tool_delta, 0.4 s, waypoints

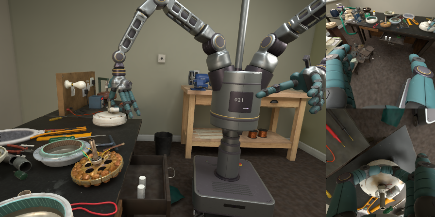R -280 291 1235, 0 100 1, 86 0 -51, 0, tips 0 -16 208, 37 134 229, 0 13 211, -37 134 229. L 538 108 829, -82 43 -37, -40 3 92, 202, tips 0 120 232, 37 -117 234, 0 -117 234, -37 -117 234. Camera 496, 1 21 98, 100 -4 0

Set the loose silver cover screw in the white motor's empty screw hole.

R500499502500500500507t500496500i500500500m500504500r500500500 L500500500
